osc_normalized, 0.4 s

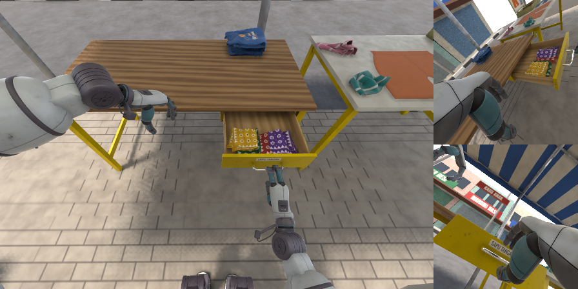R 485 -223 734, 88 0 -48, 48 -1 88, 55, tips 21 21 153, 30 96 154, 6 95 154. L 623 205 926, 1 1 -100, -80 59 0, 70, tips 21 -13 153, 30 -103 154, 6 -103 155. Base. Head 0 56. Camera 197 0 1409, 56 0 -83, 0 -100 0

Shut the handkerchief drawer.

[0.127, -0.021, -0.067, 0.000, 0.000, 0.000, 0.26, 0.000, 0.033, 0.000, 0.000, -0.048, 0.000, 0.000, -0.036, 0.000, 0.000, 0.000, 0.000, 0.000, 0.000, 0.000, -0.18, 0.000, 0.000, 0.000, 0.000, 0.000, 0.000, 0.000, 0.000, 0.000, 0.000, 0.000, 0.000, 0.000, 0.000]
